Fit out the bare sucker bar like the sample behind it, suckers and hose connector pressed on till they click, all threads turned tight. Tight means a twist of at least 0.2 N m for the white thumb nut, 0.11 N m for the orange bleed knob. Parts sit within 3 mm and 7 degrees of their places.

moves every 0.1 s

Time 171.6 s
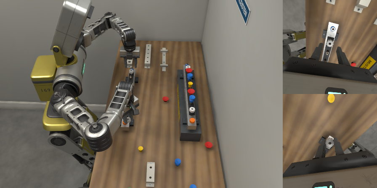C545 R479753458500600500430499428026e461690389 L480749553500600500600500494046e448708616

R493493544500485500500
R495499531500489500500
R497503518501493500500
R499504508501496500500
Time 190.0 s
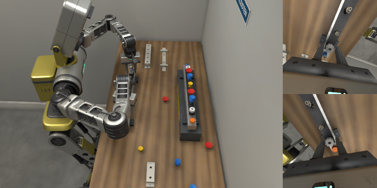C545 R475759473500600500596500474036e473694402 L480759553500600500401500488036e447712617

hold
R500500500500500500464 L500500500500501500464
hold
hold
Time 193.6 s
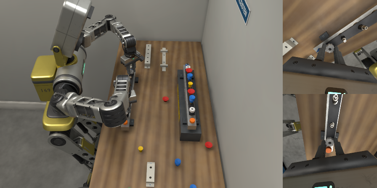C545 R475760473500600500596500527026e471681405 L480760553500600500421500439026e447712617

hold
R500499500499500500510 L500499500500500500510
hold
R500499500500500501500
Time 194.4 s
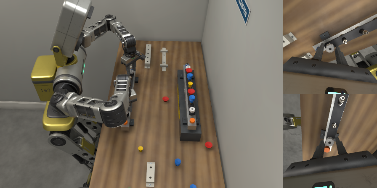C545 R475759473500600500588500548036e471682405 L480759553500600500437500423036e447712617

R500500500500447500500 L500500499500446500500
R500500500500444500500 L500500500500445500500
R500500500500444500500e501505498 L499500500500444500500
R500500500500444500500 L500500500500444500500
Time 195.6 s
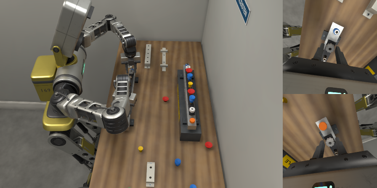C545 R475759473500600500402500519036e473688403 L480759553499600500598500520036e447712617

R500500500500444500500 L500500500500445499500
R500500500500444501500 L500500500500444499500
R500500500500444501500 L500500500500444500500
R500500500500445500500e500502499 L500500500500444500500e499498500
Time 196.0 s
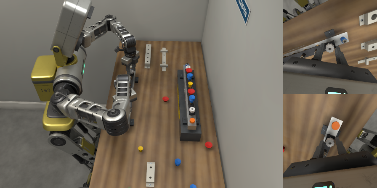C545 R475759473500600500419500441036e473690402 L480759553500600500552500585036e447712617

R500500500500445500500 L500500500500444500500
R500500500500444500500 L500500500500444500500
R500500500500444500500e500502498 L500500500500444500500
R500500500500444500500 L500500500500444500500
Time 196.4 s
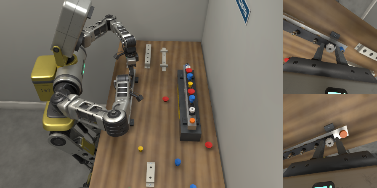C545 R475759473500600500488500401036e473691402 L480759553500600500473500596036e447712617

R500500500500444500500 L500500500500444500500
R500500500500444500500 L500500500500444500500e500498500
R500500500500444500500 L500500500500444500500
R500500500500445500500e500501499 L500500500500444500500
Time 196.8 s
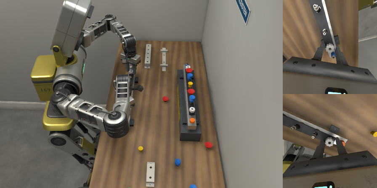C545 R475759473500600500565500424036e473693402 L480759553500600500411500545036e447712617

R500500500500445500500 L500500500500444500500
R500500500500448500500 L500500500500448500500
R500500500500467500500 L500500500500467500500
R500500500500487500500
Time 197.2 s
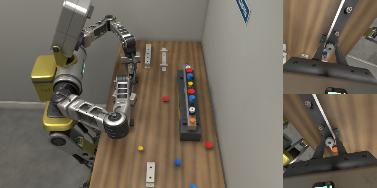C545 R475759473500600500596500473036e473694402 L480759553500600500401500487036e447712617

hold
R500500500500500500464 L500500500500500500464
hold
hold
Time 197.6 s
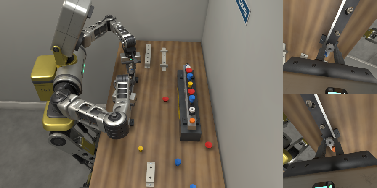C545 R475759473500600500597500474026e473694402 L480759553500600500401500487026e447712617

hold
R501500500500504500500 L500500500500504500500
R501500500500523500500e499495500 L500500500500523500500
R501500500500544500500 L500500500500544500500e500498500
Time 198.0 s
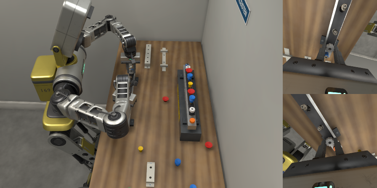C545 R475759473500600500588500453026e473694402 L480759553500600500400500509026e447713617

R501500500500554500500 L500500500500554500500
R501500499500556500500 L500500500500555500500
R501500499500557500500 L500500500500556500500
R501500499500557500500 L500500500500556500500
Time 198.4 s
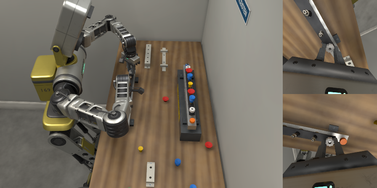C545 R475759473500600500527500404026e473693402 L480760553500600500439500579026e447712617

R501500499500557500500e499495501 L500500500500556500500e500497500
R501500499500557500500 L500500500500556500500
R501500499500557500500 L500500500500556500500
R501500499500556500500e499495500 L500500500500556500500
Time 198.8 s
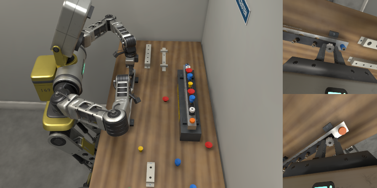C545 R475759473500600500448500415026e473691402 L480760553500600500516500599026e447712617

R501500499500556500500 L500500500500556500500
R501500499500557500500 L500499500500556500500
R501500498500557500500e498494500 L500499500500556500500
R501500498500557500500 L500499500500556500500e500497500
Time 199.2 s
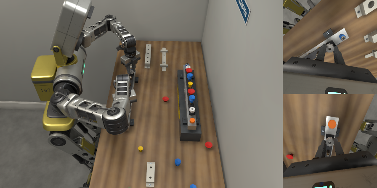C545 R475760473500600500402500480026e473689403 L480760553500600500583500555026e447712617

R501500498500557500500 L500499500500556500500
R500500498500557500500 L500499500500556500500
R500500498500556500500 L500499500500556500500
R500500498500556501500e498494501 L500499500500556500500
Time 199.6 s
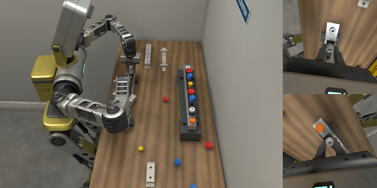C545 R475760473500600500419500558026e472688403 L480760553500600500597500477026e447712617

R500499498500557501500 L500499500500555500500
R500499498500557501500 L500499500500555500500e500497500
R500499499500557501500 L500499500500556500500
R500499499500557501500 L500499500500556500500
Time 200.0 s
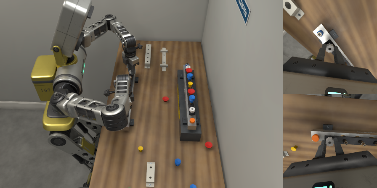C545 R475760473500600500488500599026e472685404 L480760553500600500550500413026e447711617

R500499499500556500500 L500499500500556500500
R500499499500556500500e498493501 L500499500500556500500
R500499499500557500500 L500499500500556500500
R500499499500557500500 L500499500500556500500
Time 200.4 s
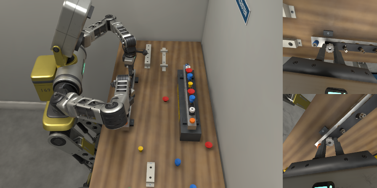C545 R475760473500600500564500576026e472683404 L480760553500600500470500404026e447712617

R500499499500556500500 L500499499500556500500e500496501
R500499499500552500500e498492502 L500499499500552500500
R500499500500533500500 L500499500500533500500
R500499500500513500500 L500499500500513500500
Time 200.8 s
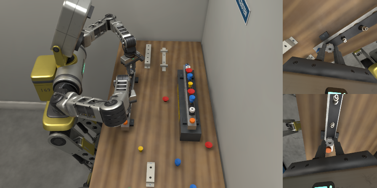C545 R475760473500600500596500527026e471681405 L480760553500600500422500438026e447711617

hold
hold
R500499500500500500510 L500499499500500500510
hold
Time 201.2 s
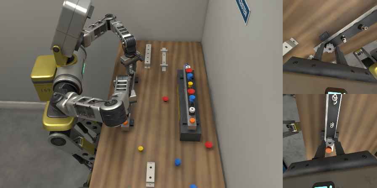C545 R475760473500600500597500526036e471681405 L480759553500600500421500439036e447711617

hold
hold
R500500499500496500500 L500500501500496500500
R500500499500477500500 L500500501500477500500
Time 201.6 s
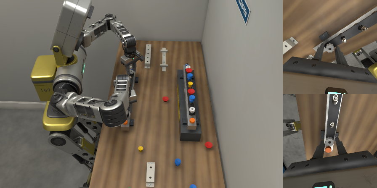C545 R475759473500600500595500532036e471681405 L480759553500600500425500434036e447711617

R500500500500456500500 L499500500500457500500
R500500501500446500500 L500500500500446500500
R500500500500445500500e500503499 L500500500500444500500
R500500500500444500500 L500500500500444500500
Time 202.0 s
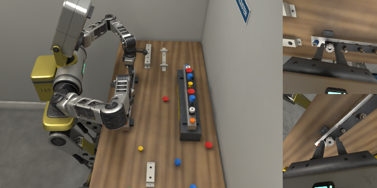C545 R475759473500600500546500589036e472683404 L480760553500600500493500400036e447711617

R500500500500444500500 L500500500500444500500
R500500500500444500500 L500500500500444500500
R500500500500444500500 L500500500500445500500e500498500
R500500500500444500500 L500500500500445500500
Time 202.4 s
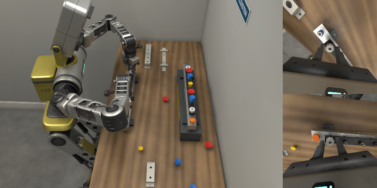C545 R475759473500600500465500594036e472686403 L480759553500600500568500426036e447712617

R500500500500444500500e501504500 L500500500500444500500
R500500500500444500500 L500500500500444500500
R500500500500444500500e500502499 L500500500500444500500
R500501500500444500500 L500500500500444500500
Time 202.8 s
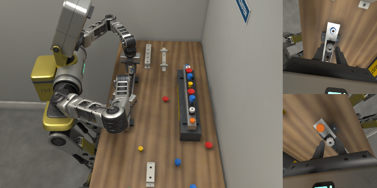C545 R475759473500600500408500538036e472688403 L480760553500600500600500500036e447712617

R500500500500444500500 L500500500500444500500
R500500500500444500500 L500500500500444500500e500496500
R500500500500444500500e500501498 L500500500500444500500
R500500500500444501500 L500499500500444500500
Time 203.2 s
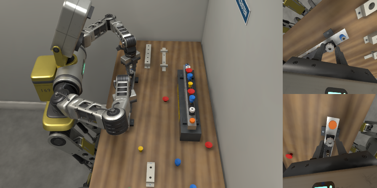C545 R475759473500600500409500458036e473689403 L480759553500600500568500573036e447711617

R500500500500444500500 L500500500500444500500
R500500500500445500500 L500500500501445500500
R500500500500445500500e500501498 L500500500501445500500
R500500500500444500500 L500500500500444500500
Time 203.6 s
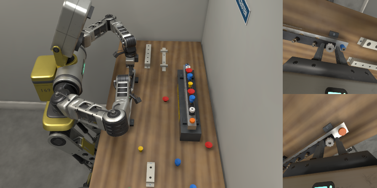C545 R475759473500600500468500405036e473691402 L480759553500600500493500600036e447711617

R500500500500444500500 L500500500500444500500
R500500500500444500500 L500500500500444500500
R500500500500444500500e500501499 L500500499500444500500
R500500500500444500500 L500500500500444500500
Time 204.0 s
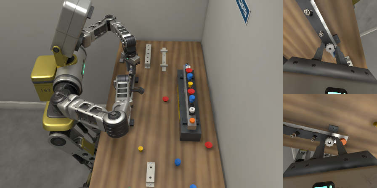C545 R475759473500600500548500412036e473693402 L480759553500600500422500563036e447712617

R500500500500444500500 L500500500500444500500e500498500
R500500500500444500500 L500500500500444500500
R500500500500448500500 L500500500500448500500
R500500500500467500500 L500500500500467500500
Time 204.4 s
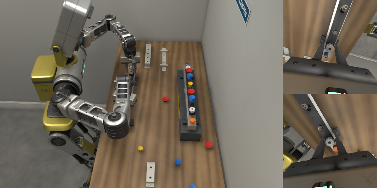C545 R475759473500600500595500470036e473694402 L480759553500600500400500492036e447712617

L500500500
R500500500500498500500
R500500500500500500464 L500500500500500500464
hold
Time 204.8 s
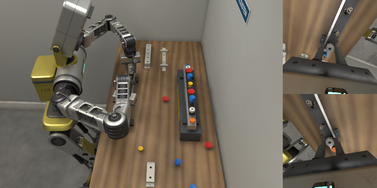C545 R475759473500600500597500474027e473695401 L480759553500600500401500487027e447712617

hold
hold
R501500500500503500500 L500500500500504500500
R501500500500519500500e500497502 L500500500500523500500
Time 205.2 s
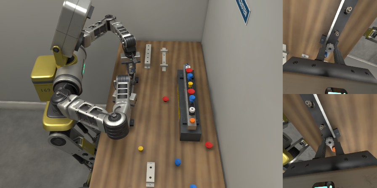C545 R475759473500600500595500470026e473695401 L480759553500600500400500493026e447712617

R501500500500536500500 L500500500500543500500
R501500500500544500500 L500500500500553500500
R501500500499546500500e500495501 L500500500500555500500
R501500500499546500500 L500500500500555500500e501497499
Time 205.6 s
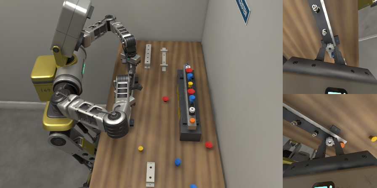C545 R475759473500600500559500420026e473693402 L480759553500600500423500564026e447712617

R501500499500546500500 L500500500500555500500
R501500499500547500500 L500500500500555500500
R501500499499547500500 L500500500500555500500
R501500499499546500500e500495501 L500500500500555500500
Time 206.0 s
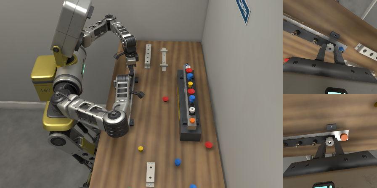C545 R475760473499600500497500400026e473692402 L480759553500600500493500600026e447712617

R501500499499546500500 L500500500500555500500
R501500499499547500500 L500500500500555500500
R501500499499547500500 L500500500500555500500
R501500499499546500500e499494500 L500500500500555500500e499497500
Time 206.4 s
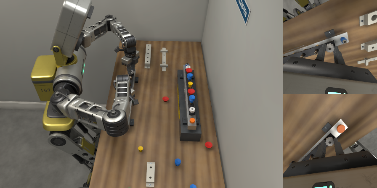C545 R475760473500600501435500424026e473691402 L480760553500600500568500574026e447712617

R501500498499546500500 L500500500500555500500
R501499498499546500500 L500500500500555500500
R501499498499547500500 L500500500500555500500
R501499498499547501500 L500499500500555500500
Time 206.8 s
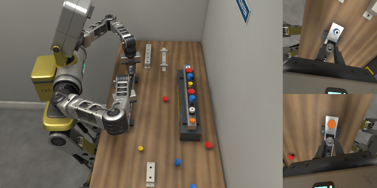C545 R475760474500600501402500481026e473690402 L480760553500600500600500502026e447712617

R501499498499546501500e499494501 L500499499500555500500
R500499498499546501500 L500499499500555500500e499496502
R500499498499547500500 L500499499500555500500
R500499498499547500500 L500499499500555500500
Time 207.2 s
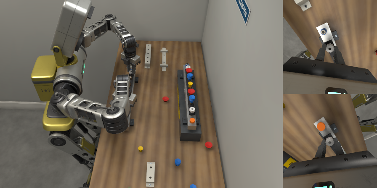C545 R475760474500600501411500546026e472688403 L480760553500600500571500429026e447711617

R500499498499546501500 L500499500500555501500
R500499498499546501500e499493500 L500499500500555501500
R500499498500546501500 L500499500500555500500
R500499498500546501500 L500499500500555500500
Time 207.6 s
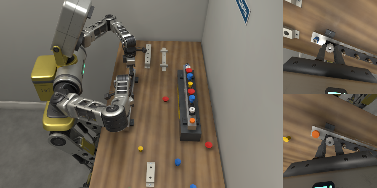C545 R475760473500600500458500591026e472686403 L480760553500600500498500400026e447712617

R500499498500544501500 L500499500500552500500
R500499499500529500500 L500499500500533500500
L500499500500513500500
hold
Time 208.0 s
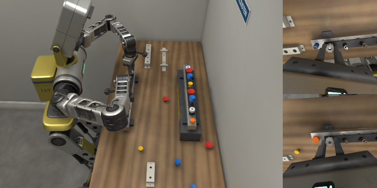C545 R475760473500600500489500599026e472686404 L480760553500600500461500408026e447712617

R500499499
R500499499500502501513 L499499500500502500513
hold
hold
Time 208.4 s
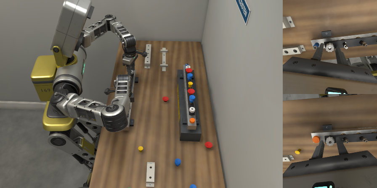C545 R475759473499600500490500600039e472686403 L480759553500600500459500409039e447712617

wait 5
R499501500 L500501499
hold
L500501500
hold
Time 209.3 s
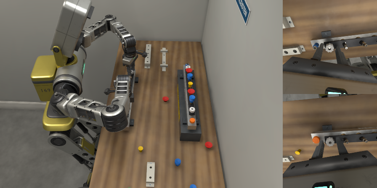C545 R475760473499600500491500600039e472686403 L480760553500600500459500409039e447712617

hold
R500495500 L500494500
R501489499500499500507 L501487500500499500515
R505484493500494499500 L504475497500496500500
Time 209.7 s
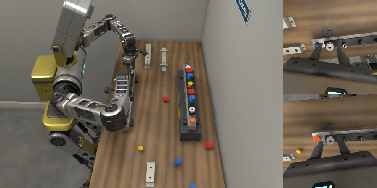C545 R475757473500600500489500599046e471685403 L480756553500600500460500408054e447711617

R510483486500489500500 L507467494500493500500e512483493
R516485478500485500500 L515469487500491500500
R520490473500482500500e482502477 L524477480500490500500
R522494470500481500500 L533490472500489500500
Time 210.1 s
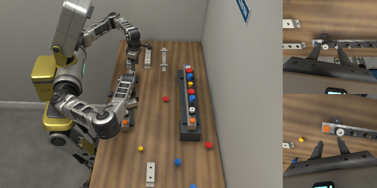C545 R482751463500600500466500594046e465685395 L488744546500600500473500404054e455705611

R522496470500481500500 L538502468500489500500
R522498469500481500500 L541512466500488500500
R522497470500481500500 L541518466500488500500
R522497470499481500500 L540522467500488500500
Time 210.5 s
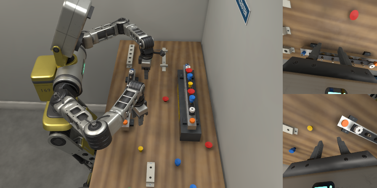C545 R492750450499600500442499581046e458689387 L505749532499600500490500400054e469706596

R522497470499481499500 L539525468500488499500
R522498470500481499500 L539526468500487499500
R522498469500481500500 L538527468500487499500
R522497469500481500500 L537528470500488499500
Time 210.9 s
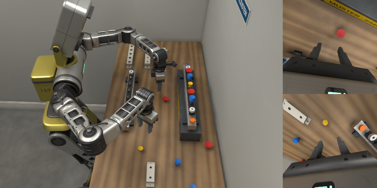C545 R501749437500600500422500562046e454692383 L521760518499600500509500400054e478710578

R522497470500481500500e494500496 L533528474500490499500
R522497470500481500500 L523523482500492499500
R522497470499481499500 L513517491500495499500
R522497470499481499500 L506510497
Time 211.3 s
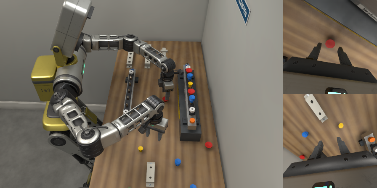C545 R510747424500600500408500538046e452693382 L530769511499600501520501402054e480714564

R522497470500481500500
R522499470500481500500
R520501472500482500500
R515505479500486500500
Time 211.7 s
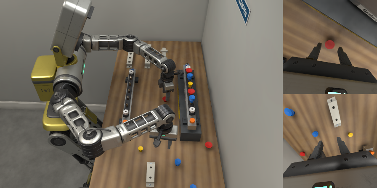C545 R519747411499600500401499513046e453694382 L530769511500600500519500402054e480714563

R510507487499490499500
R505505494499495499500
R501502498500498500500
R500500500
